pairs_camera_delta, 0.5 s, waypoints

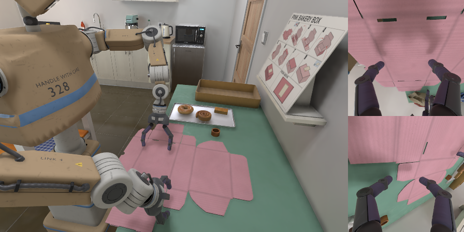R -20 262 578, 29 46 84, 6 -88 46, 60, tips 0 -39 146, 0 38 147. L -78 129 812, -10 98 17, 98 13 -17, 100, tips 0 59 146, 0 -58 147. Base. Camera 573, 2 -85 -52

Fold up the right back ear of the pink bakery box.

R: position x=+10 y=+1 z=-2 rotation rx=-0.1 ry=-0.1 rz=-0.1 grip=+1 thumb thumb_x=+0 thumb_y=+0 thumb_z=+0 index index_x=+0 index_y=+0 index_z=+0 | L: position x=+10 y=+1 z=-2 rotation rx=+0.0 ry=-0.2 rz=+0.0 grip=+1 thumb thumb_x=+0 thumb_y=+1 thumb_z=+0 index index_x=+0 index_y=+0 index_z=+0 | base forward=-8 left=+1 turn_left=+0.0
